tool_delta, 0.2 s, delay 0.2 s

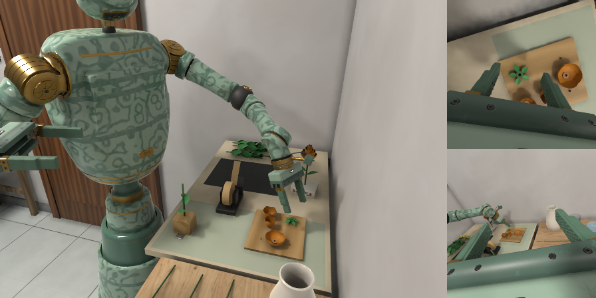R -300 227 503, 99 7 8, 8 5 -100, 110. L 219 545 760, 29 91 -31, -74 1 -67, 70. Base. Camera 626, 0 42 91, 100 1 0

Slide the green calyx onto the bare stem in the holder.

R500500500 L487502518499500500497 B500500500
